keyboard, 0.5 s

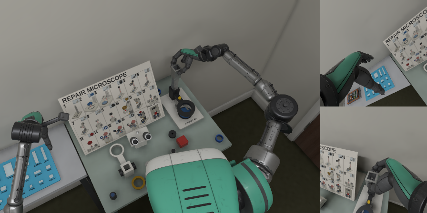R 92 992 840, -50 82 -28, -50 -1 86, 31, tips 15 23 124, 23 69 125, 6 69 125, -10 43 56, -22 42 51. L -380 888 459, 0 100 0, 48 0 -88, 96, tips 15 12 123, 21 -106 124, 4 -106 125, -13 -107 122, -28 -104 102. Base. Camera 1229, 2 84 54, 100 -2 0

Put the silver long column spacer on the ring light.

R> f65 x15 thumb 1 0 1 index 0 -1 -1 middle 0 -1 0
